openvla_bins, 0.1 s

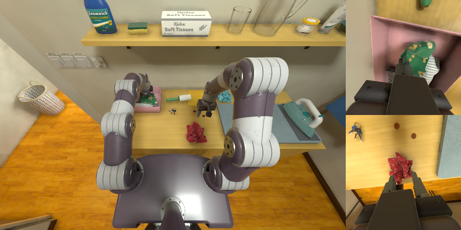R 188 -5 723, 0 53 85, 100 -5 3, 46. L -195 -171 947, -1 27 96, 0 96 -27, 4. Base. Head 0 57. Camera 1677, 0 -54 -84

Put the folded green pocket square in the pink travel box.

128 128 128 128 128 128 125 128 127 134 128 128 128 15 128 128 128 128 128
